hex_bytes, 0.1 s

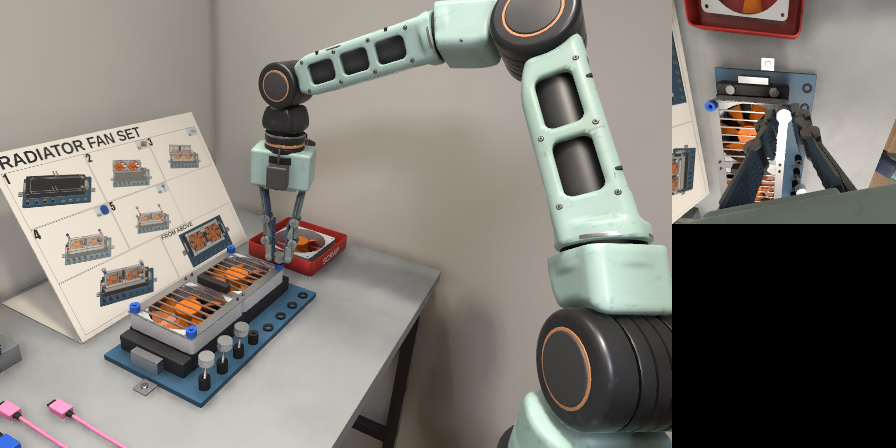R -62 399 747, 0 100 0, 99 0 -13, 19. Base. Camera 505, 4 42 91, 100 -9 0

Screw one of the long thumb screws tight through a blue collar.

8008008007FF7FFAC1E9F800800800
